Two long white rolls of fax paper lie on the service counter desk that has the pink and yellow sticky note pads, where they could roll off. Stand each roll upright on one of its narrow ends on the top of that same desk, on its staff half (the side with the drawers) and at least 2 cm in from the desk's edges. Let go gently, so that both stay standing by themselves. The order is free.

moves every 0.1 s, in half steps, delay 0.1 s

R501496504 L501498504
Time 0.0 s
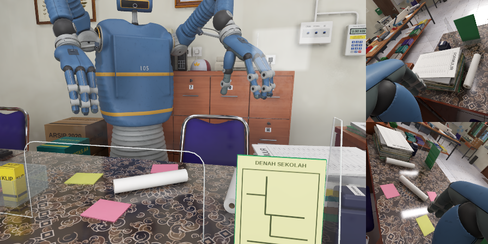C511 R411528475500600500554500416153t526483696i537667699m507668700r478668694e353364536 L555516485500600500446500584154t526517696i537333699m507332700r478331694e552393609

R500496502i499500500m500497500 L501496504
Ri496500500m500469498r500484502
R500496502i493500499m501431477r500434490
Ri492500499m503416440r502407454
Ri494501499m503441434r504424417
Rm502476455r504467429
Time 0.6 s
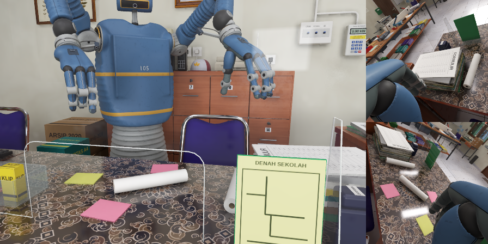C511 R411528475500600500554500416115t526483696i529667698m509582655r479581663e354364536 L555516485500600500446500584154t526517696i537333699m507332700r478331694e552393609

Ri499500500m501494483
Rm501498490r500500490
Rt500501500i500499500m500500493
R511500490500502498500t500509502i500491503
R524506469501502496500t500514502i500486502
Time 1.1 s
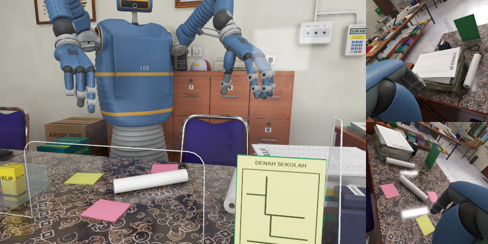C511 R411528475500600500554500416109t527483696i527666698m510570621r481564607e354364536 L555516485500600500446500584154t526517696i537333699m507332700r478331694e552393609

R542514442501504494500t500514501i499483501
R558520419502506492500t500508500i499489499
R569524407502508490500i500489500
R574524400503508488500t500500498i500487500
R574524400501508488500t500504498i500487500
